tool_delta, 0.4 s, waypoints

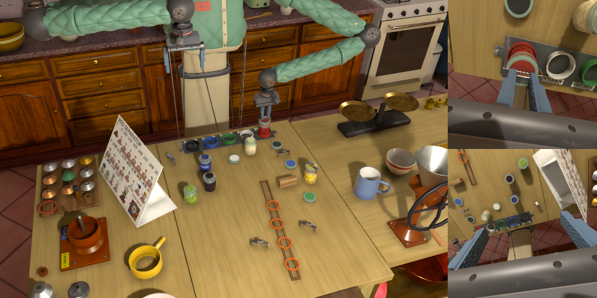R -138 719 1287, 0 100 0, -98 0 -22, 110. L 194 1180 1632, 0 100 0, -96 0 -27, 19. Base. Camera 1297, 0 65 76, 100 0 0

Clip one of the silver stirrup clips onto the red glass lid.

R499500500 L499501526500500500481 B500500500
